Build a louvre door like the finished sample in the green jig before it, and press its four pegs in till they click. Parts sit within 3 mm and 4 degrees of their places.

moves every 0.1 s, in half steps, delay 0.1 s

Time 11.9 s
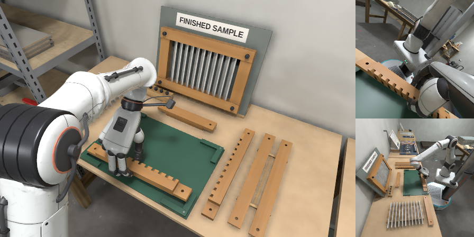C545 R462667362504600498449500414034t522540676i533595677m509595677r486561580l469560572e452563301

hold
hold
hold
hold
hold
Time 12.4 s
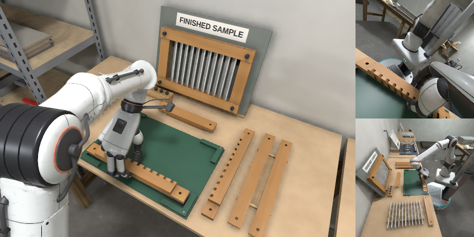C545 R462668362502600498449500414034t522540676i533595677m509595677r486561580l469560572e452563301

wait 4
R501500497
R501504497
R502510499
R502512499
R502512499
R499508498
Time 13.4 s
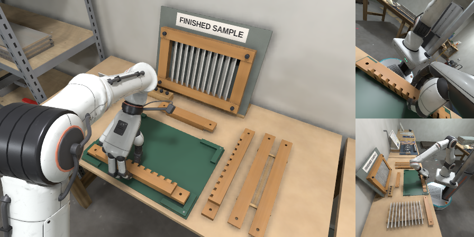C545 R462671362503600498449500414034t522540676i533595677m509595677r486561580l469560572e453564302

R497502499
R497500499
R497500499
R499502498501500502500
R501502497502500504500
